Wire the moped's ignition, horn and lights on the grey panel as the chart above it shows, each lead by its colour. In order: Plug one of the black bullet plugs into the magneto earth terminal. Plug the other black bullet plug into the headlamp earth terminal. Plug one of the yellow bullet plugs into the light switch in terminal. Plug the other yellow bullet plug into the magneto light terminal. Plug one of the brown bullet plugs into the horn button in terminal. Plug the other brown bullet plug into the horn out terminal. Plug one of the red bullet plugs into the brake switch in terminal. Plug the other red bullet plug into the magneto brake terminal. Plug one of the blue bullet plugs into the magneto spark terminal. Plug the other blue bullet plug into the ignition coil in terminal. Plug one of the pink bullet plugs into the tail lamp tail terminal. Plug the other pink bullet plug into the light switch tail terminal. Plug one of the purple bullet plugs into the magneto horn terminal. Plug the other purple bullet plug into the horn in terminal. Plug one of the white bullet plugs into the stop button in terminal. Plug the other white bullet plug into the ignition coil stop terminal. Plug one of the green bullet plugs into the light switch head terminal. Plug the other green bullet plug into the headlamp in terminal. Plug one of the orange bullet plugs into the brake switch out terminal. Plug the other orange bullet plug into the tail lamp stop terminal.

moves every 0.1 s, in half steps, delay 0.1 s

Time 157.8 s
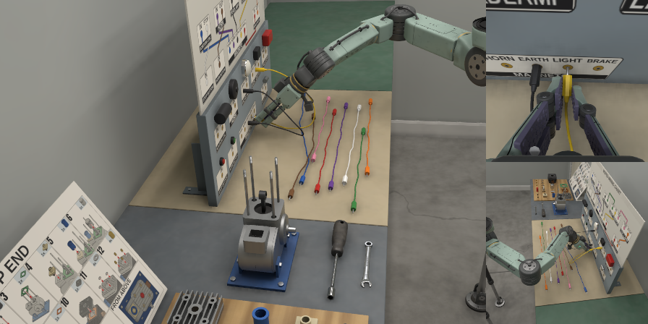C531 R501691628433573515521500598012e612641675

R477498505
hold
hold
hold
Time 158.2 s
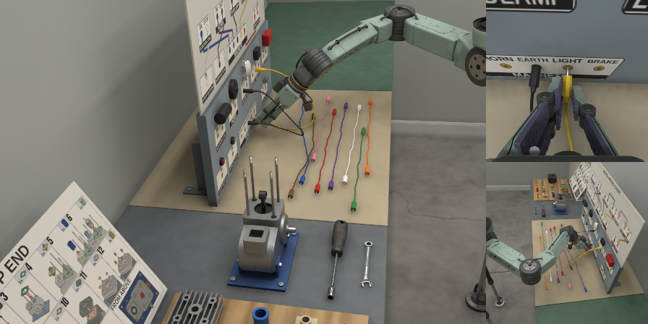C531 R501691628434574515521500598012e612641675

R477498505
R474498506
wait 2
R487496502
R500494500e509496505
R503494499e509496505
Re505496503
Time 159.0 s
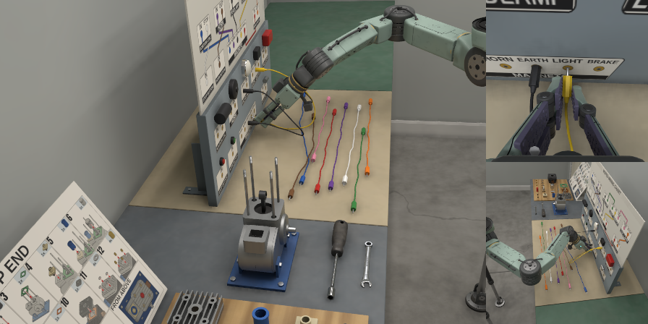C531 R501691628433573515521500598012e612640675

hold
hold
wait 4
R498498499
R496498498501500503500
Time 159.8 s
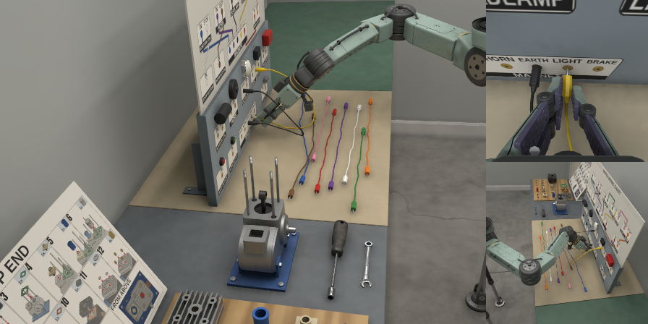C531 R501691628432572515521500598012e613640675

R496496498501500507500
R496494498502500513500
R498492499504498514500
R497490501502498513500
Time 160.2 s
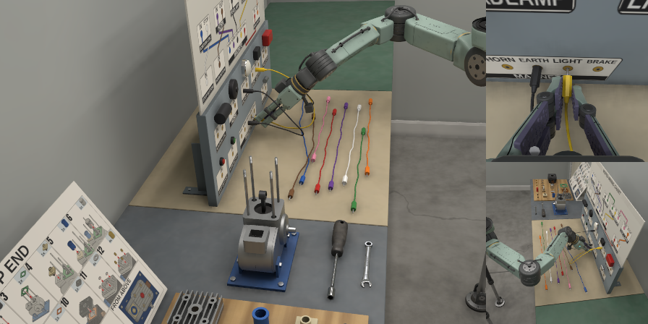C531 R501691627429569516522500598012e613641676

R496494500502498513500
R496494500500500512500
R496494498
hold
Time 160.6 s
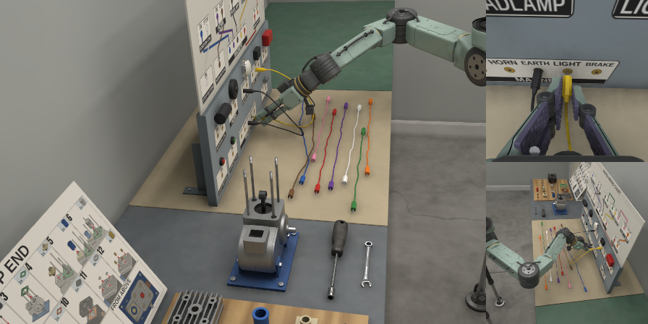C531 R501690628425564516522500598012e615644677

hold
R496498498501498503500
hold
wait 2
R491498500
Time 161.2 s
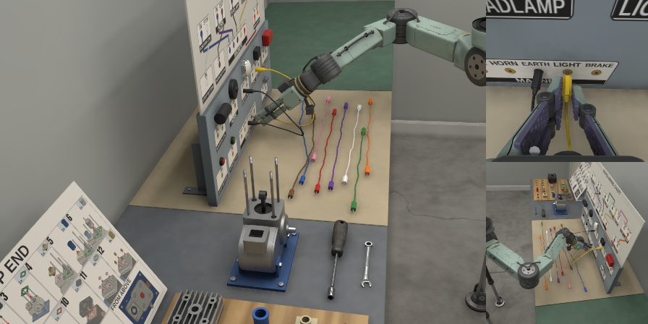C531 R501690628425564517522500598012e615644677

R487500502
R482500504
R482500504e493494496
R479502505
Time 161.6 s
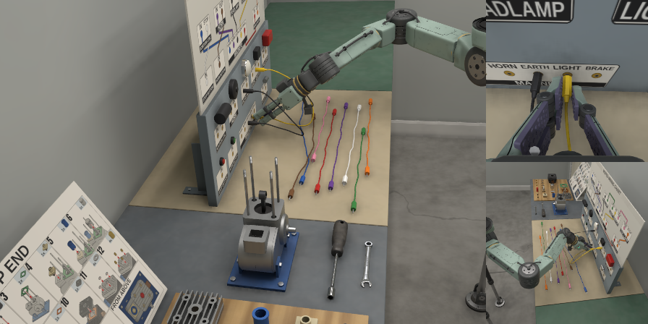C531 R499690628425564516521500598012e614644677

R480502503
hold
hold
R493502501
R500500500
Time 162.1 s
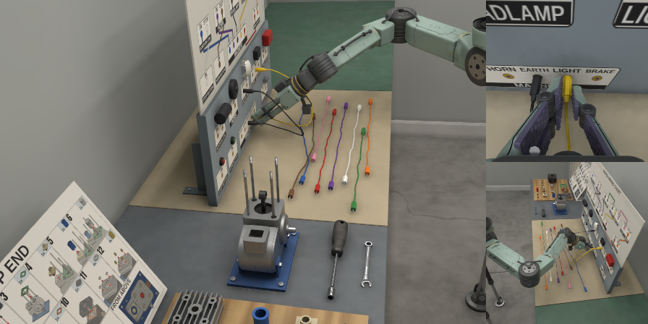C531 R499690628425564516522500598012e613643676

R501500498
R501500498
hold
hold
R501500498502500501510
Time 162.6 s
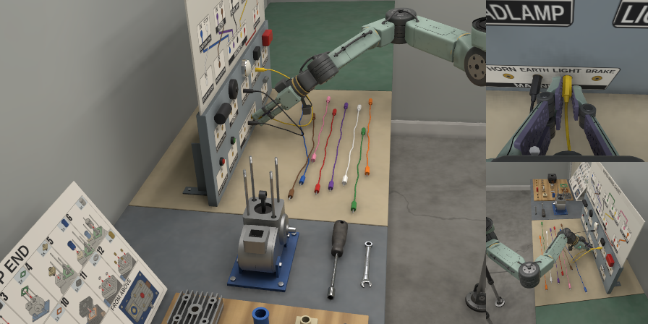C531 R499690628424563516521500598012e614643676

hold
hold
hold
hold
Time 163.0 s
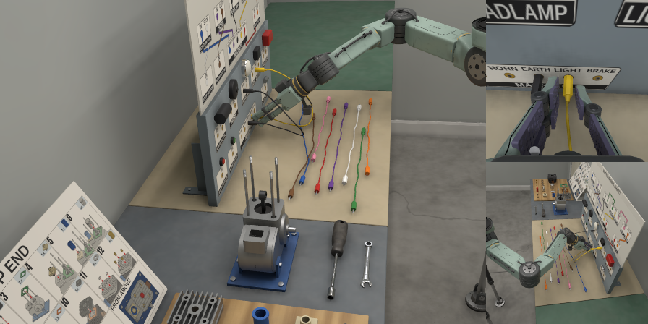C531 R499690628424563517521500598022e614643676

hold
R503498499
R510496499
R525492496
R544486490498498499500e527488513
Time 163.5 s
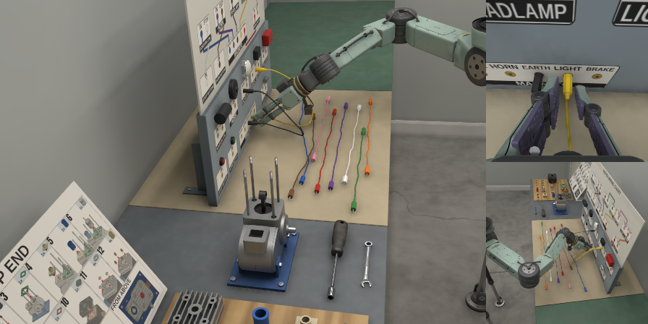C531 R500689628424563517521500598022e614643677

R563482485499496497500e537478516
R577484481500492496500e548478520
R588488478499490493512e556482522
R597490478498488492500e563480519
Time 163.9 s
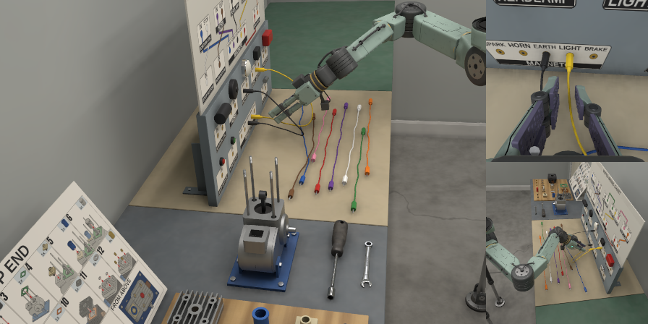C531 R514686624424564514517500598022e622640680

R603492475498486492522e568478517
R611494472499484490500e577478517
R609492464500480488500e573474513
R608492450500474484500e566468509
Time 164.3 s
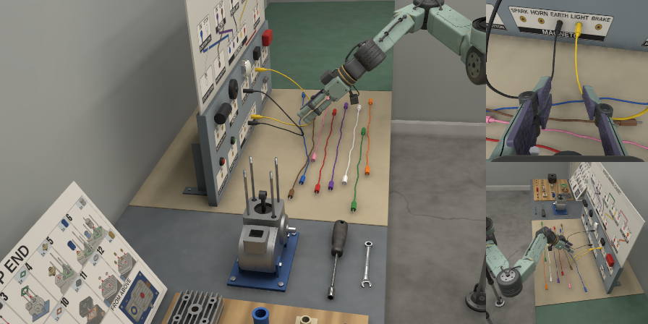C531 R536684619427569506508500600044e636636684

R581492428502462476500
R532492406504450468500
R480492388506442464500
R451492382509438464500
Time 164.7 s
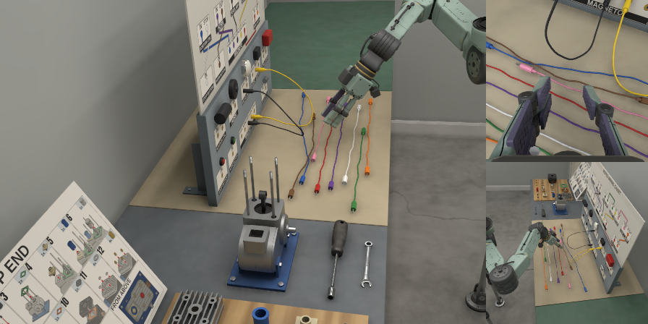C531 R548682603441580488479499598044e640628683

R440490380514438467500e341474428
R437490383516438470500e342482410
R438492386520440472500e349490394
R438492386523440474500e355496374
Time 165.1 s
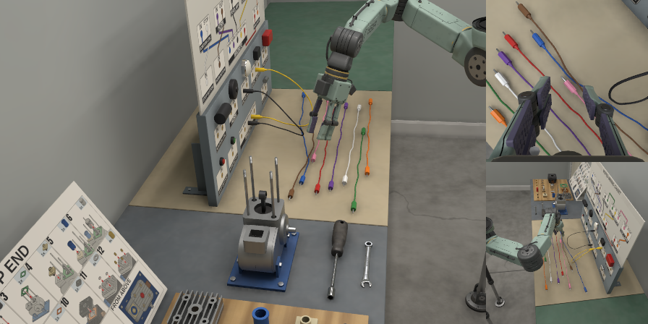C531 R535681579470593478439500579044e610622670

R439494386526440478500e371498358
R438498388527440481500e385500340
R441508392527444485500e403508337
R447524406525452491500e427516347
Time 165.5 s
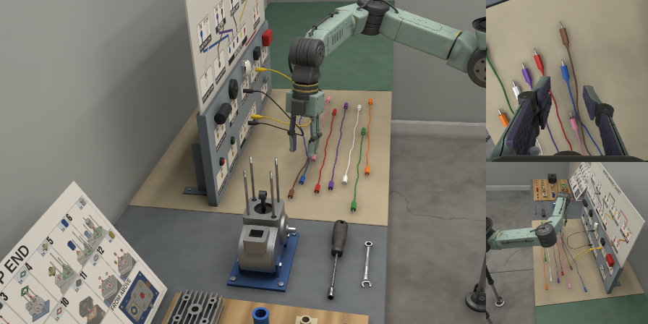C531 R523680556495599488411501547044e582622641

R460532432521464495500e456516385
R474526460512478500500
R486516483506490501500
hold
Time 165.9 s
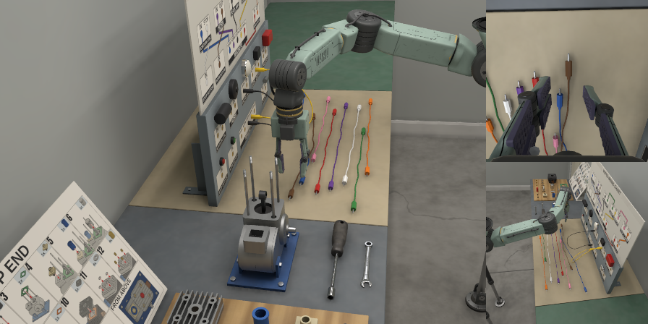C531 R516685543501600500403501525044e571625616

hold
hold
hold
R498512499499500502475
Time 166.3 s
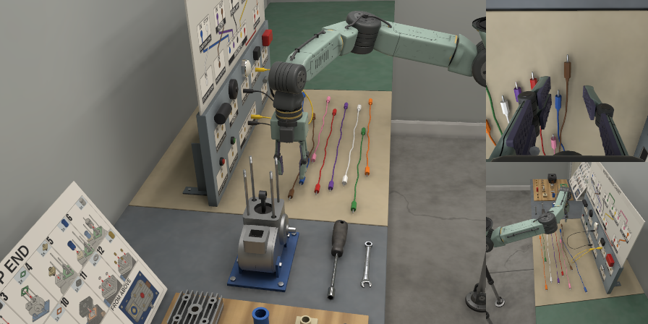C531 R516685543500600500403500525044e570625615

R498526499
R499546497
R499554497
R499552497
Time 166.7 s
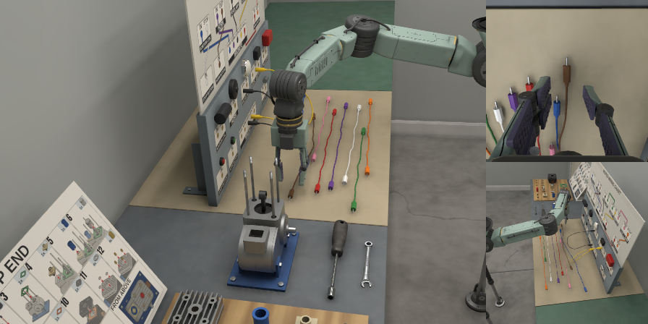C531 R515692543500600500403500525044e570628615

R500538500e497514501
R500522500
R500510500
R500504500
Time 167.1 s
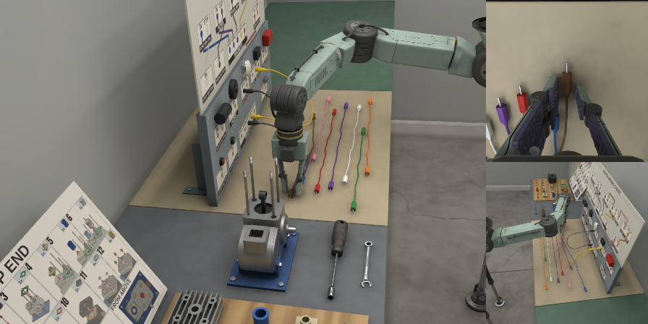C531 R515699543499600500403499525019e569632615

hold
R500500500500500500481
hold
hold
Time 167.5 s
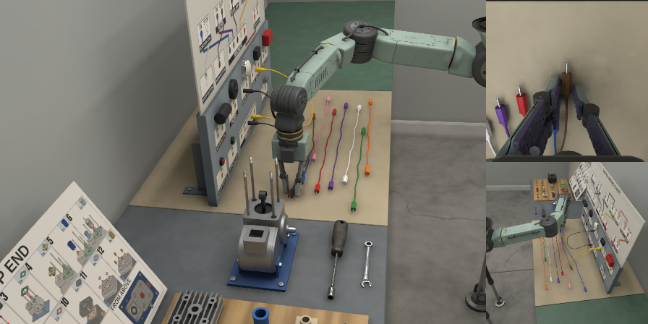C531 R515699543499600500403499525016e569632615

hold
hold
hold
hold
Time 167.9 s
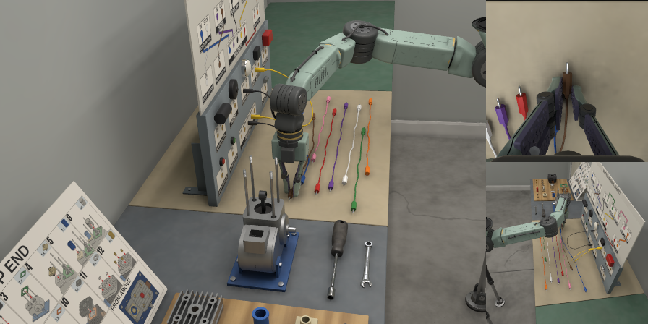C531 R515699543499600500403499525012e569632615

hold
R500492500
R500480500498502499500
R500454500497506501500
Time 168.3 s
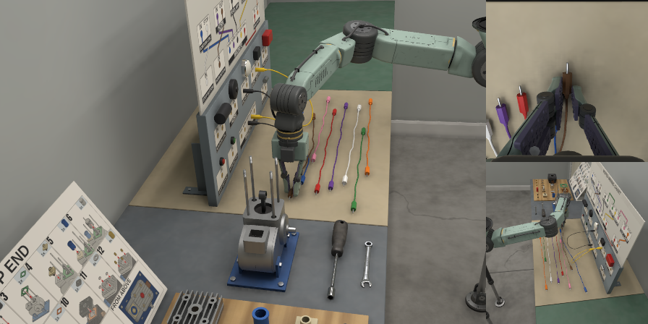C531 R515698543499600500403500525011e569632615

R499436502495514502500e509468509
R495436513488534505500e515466531
R492454527482554508500e521476557
R489480537478564511500e525486571
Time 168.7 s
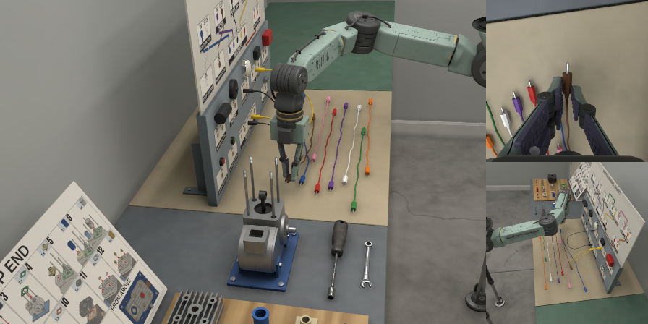C531 R515687544496600494409499541011e571627618

R488498539479566513500e530488574
R487506541480566516500
R488508542483566518500
R487508543486566522500
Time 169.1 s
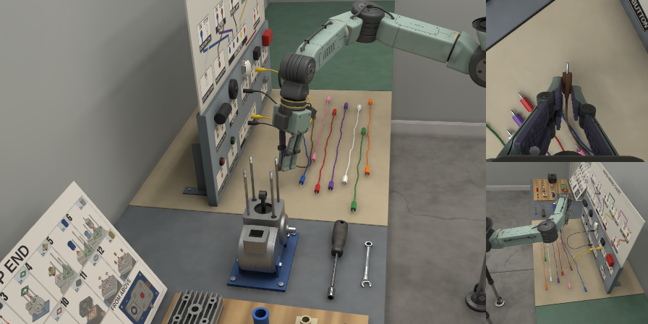C531 R512686552481597485437500578011e577624633

R486508542487566523500e530472537
R486508542490566522500e523472524
R480510544494566524500e510496515
R463516546497566526500e494514499
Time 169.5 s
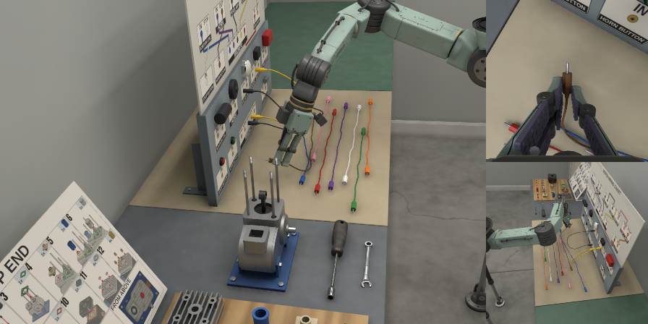C531 R509688561460591492480500598011e583620641

R444522544498562524500e482518479
R432524536501548519500e475516466
R434522525502532513500e475518466
R447516517501518507500e481516473
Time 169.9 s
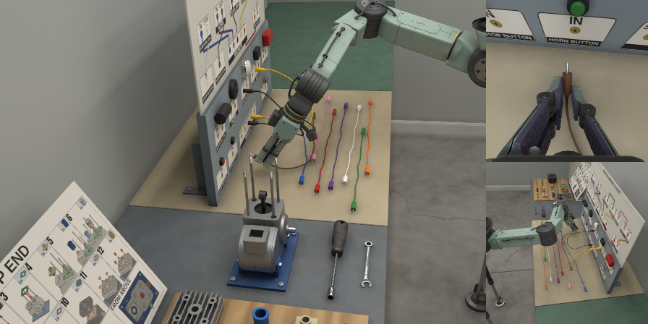C531 R496693570446584511520500598011e579624637

R468510508501510503500
R486504504
hold
R500500500
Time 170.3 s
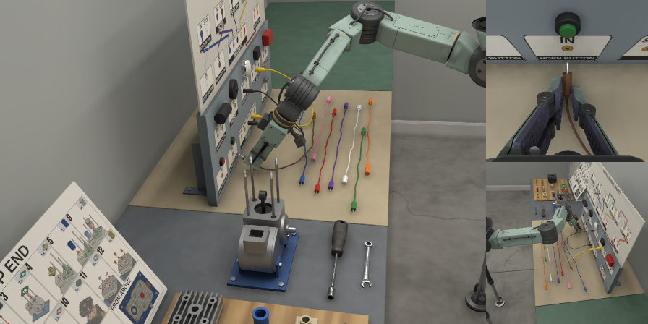C531 R492694571446583514524500597011e577625635

hold
hold
R495500502
R487498502
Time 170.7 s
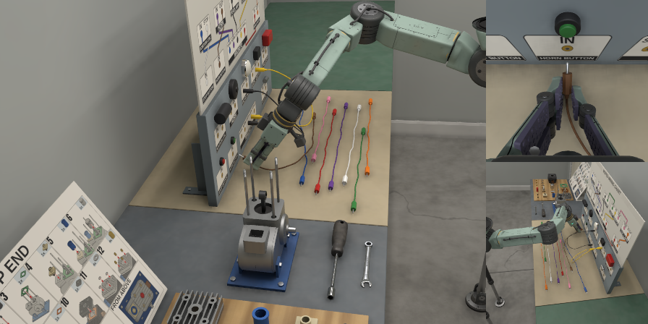C531 R492694571446583514524500597011e577625635

R485498503
R485498503
R484498505
R484500505
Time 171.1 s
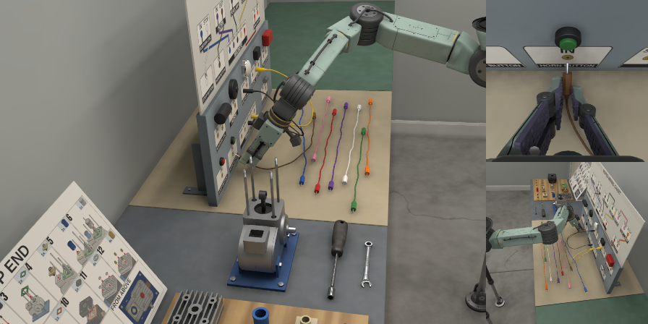C531 R489694572446583514524500597011e577626634

R486500504
R492500502
R495498502501500503500
R497496501502500505500
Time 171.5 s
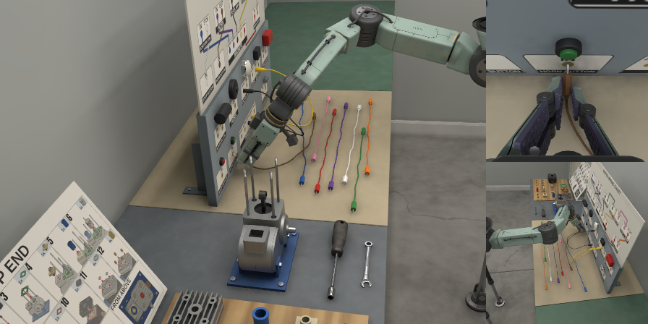C531 R487693572446583514524500597011e576627633

R500490500501498510500
R504484500503498515500
R504482500505498516500e510482510
R502480501505498516500e510480508
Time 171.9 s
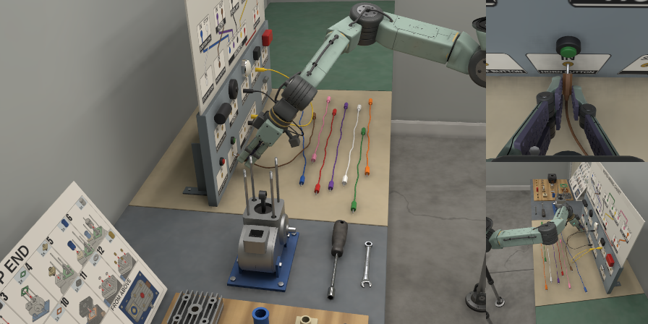C531 R488692572440579514523500597012e577626634

R499480502503498515500e508484507
R497482501503498515500e506488506
hold
R498492499502498505500
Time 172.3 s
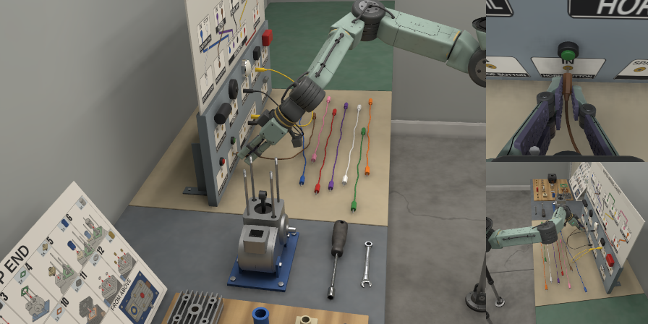C531 R488690572433573515522500598012e578623636

hold
hold
R493496501
R487498502
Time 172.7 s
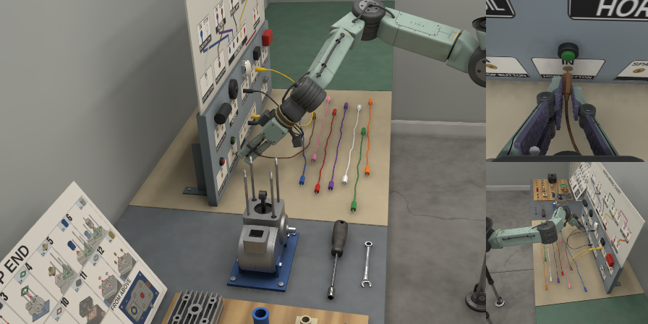C531 R488690572433573515521500598011e578623636

R484498505
R484498505
R482498504
R481500505
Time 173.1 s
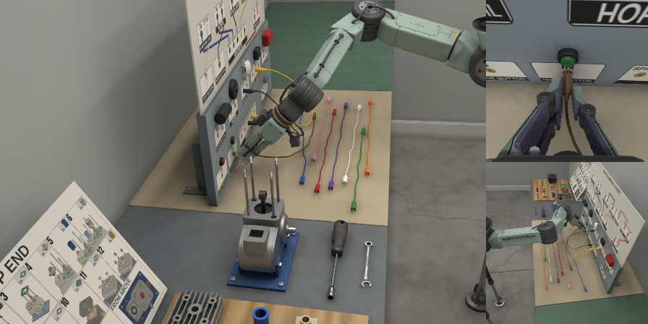C531 R486690573433573515521500598011e578624635

R485500503
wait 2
R495498502
R500498500
hold
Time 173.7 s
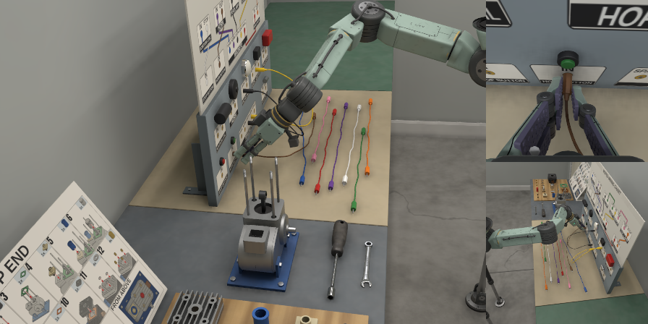C531 R485690573433572515521500598011e578624636

R500496500
hold
hold
R500500500500500500500
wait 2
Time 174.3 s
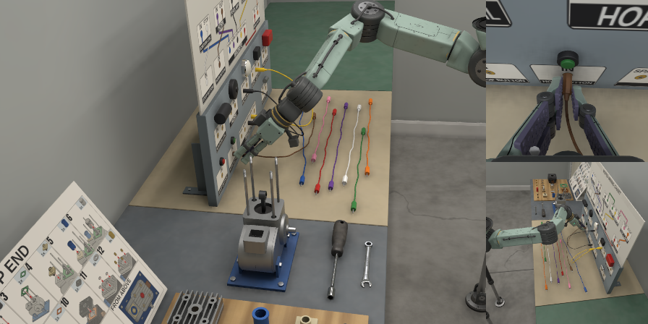C531 R485690573433573514521500598011e578624636

hold
R500500500500500500510
hold
hold
hold
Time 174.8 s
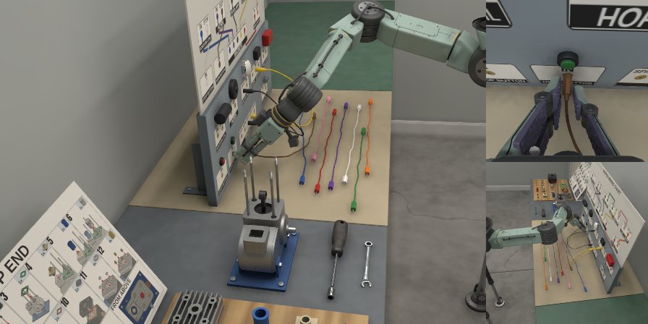C531 R485690573433572515521500598022e578624636

R503498499
R510494499499500502500
R521488495
R539482492500502500500
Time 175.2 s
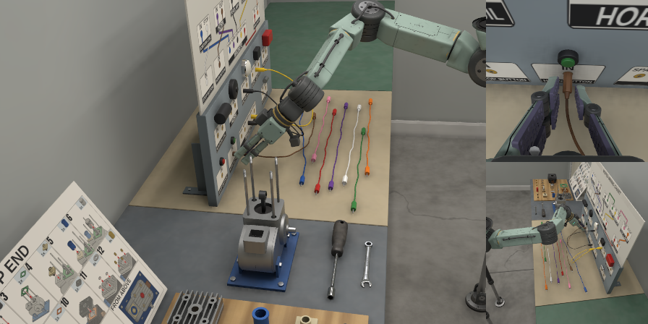C531 R487689573432572514521501598022e578624636

R556476485501506498500
R572470481500508496500e507492508
R584466480498512495512e506492506
R593466481498516492500e506482501
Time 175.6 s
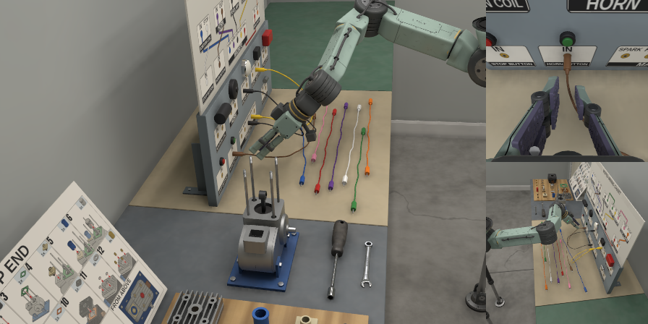C531 R499683569434573517525500597022e580621638

R599464482499518490500e503484495
R608460487498524487500e497502496
R607460509494532483500e503502506
R594464550489542478500e519490527
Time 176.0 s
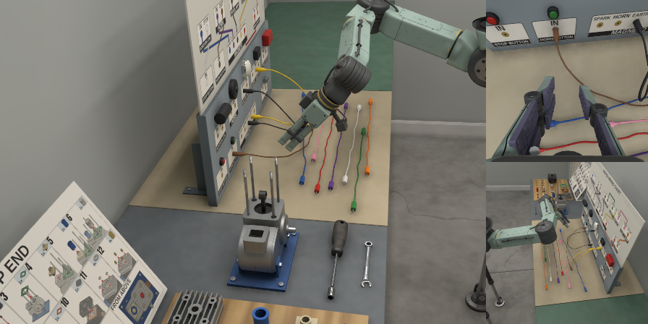C531 R520676566442578524539501592034e581619638

R577468588488550477500e541474550
R559476617484556475500e554482568
R543482624481556476500e560498577
R536484629480556478500e566510582
